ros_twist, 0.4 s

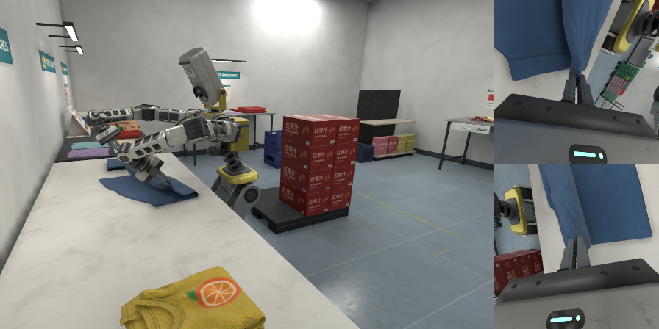R 495 -168 951, -51 36 -78, 86 16 -48, 4. L 344 242 890, -71 -12 -69, -68 -12 72, 6. Base. Camera 557 1418 1295, -43 -86 -27, -90 44 1

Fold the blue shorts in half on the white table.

right_twist: {linear: {x: 0.084, y: 0.015, z: -0.113}, angular: {x: 0.04, y: -0.28, z: 0.00}}
right_gripper: {position: 0.004}
left_twist: {linear: {x: 0.045, y: 0.009, z: -0.057}, angular: {x: 0.01, y: 0.04, z: 0.01}}
left_gripper: {position: 0.005}
cmd_vel: {linear: {x: 0.000, y: 0.000}, angular: {z: 0.000}}
